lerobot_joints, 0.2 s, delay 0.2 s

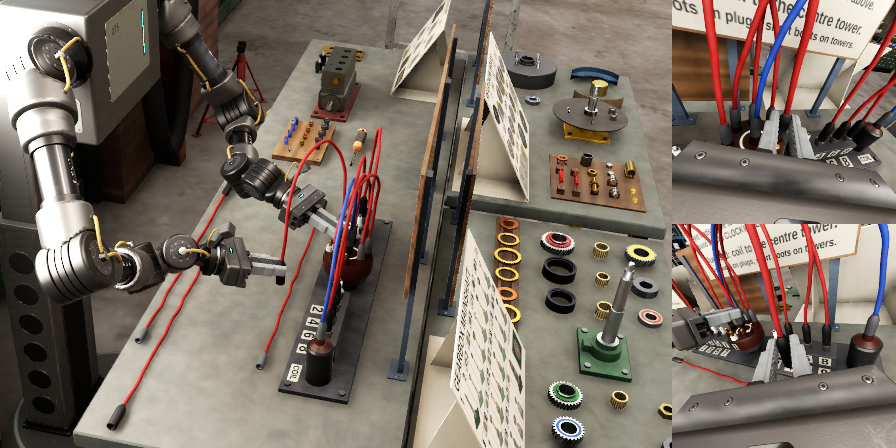R joints 42 49 -107 115 54 -28 42, 509 -199 181, 88 40 -26, 42 -91 0, 17. L joints 34 12 -82 90 44 -41 29, 599 -25 176, 91 -32 -28, -34 -94 -1, 15. Torso joints 879. Base. Camera 810 -1589 1219, -11 83 -55, 98 18 7
{"right_j1.pos": 41.9, "right_j2.pos": 49.3, "right_j3.pos": -107.5, "right_j4.pos": 115.2, "right_j5.pos": 54.1, "right_j6.pos": -27.7, "right_j7.pos": 42.1, "right_grip.pos": 16, "left_j1.pos": 33.8, "left_j2.pos": 11.7, "left_j3.pos": -81.8, "left_j4.pos": 90.0, "left_j5.pos": 44.0, "left_j6.pos": -40.8, "left_j7.pos": 29.2, "left_grip.pos": 14, "t1.pos": 878.6, "forward.pos": 0.0, "left.pos": 0.0, "turn_left.pos": 0.0}

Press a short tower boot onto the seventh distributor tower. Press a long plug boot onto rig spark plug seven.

{"right_j1.pos": 42.7, "right_j2.pos": 48.1, "right_j3.pos": -106.8, "right_j4.pos": 114.2, "right_j5.pos": 52.6, "right_j6.pos": -28.8, "right_j7.pos": 43.1, "right_grip.pos": 0, "left_j1.pos": 35.1, "left_j2.pos": 9.9, "left_j3.pos": -79.9, "left_j4.pos": 84.8, "left_j5.pos": 38.9, "left_j6.pos": -38.9, "left_j7.pos": 33.0, "left_grip.pos": 0, "t1.pos": 878.5, "forward.pos": 0.1, "left.pos": 0.0, "turn_left.pos": 0.0}
